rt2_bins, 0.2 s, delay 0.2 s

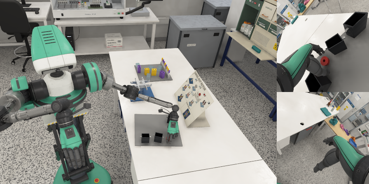R 556 -43 454, 0 0 -100, 100 0 0, 96, tips 15 -12 123, 21 106 124, 4 106 125, -13 107 122, -28 104 102. L 384 616 33, 0 0 -100, -80 60 0, 63, tips 15 -8 125, 24 -86 126, 7 -85 126, -10 -40 66, -21 -39 59. Base. Camera 1168 -127 1245, -68 40 -61, 48 88 5

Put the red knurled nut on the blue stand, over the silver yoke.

0 128 128 128 128 128 128 0 128 128 128 128 128 128 128 128 128 128 128 128 128 128 128 128 128 128 128 128 128 124 128 126 128 128 130 128 128 130 128 128 128 128 128 128 128 128 128 128
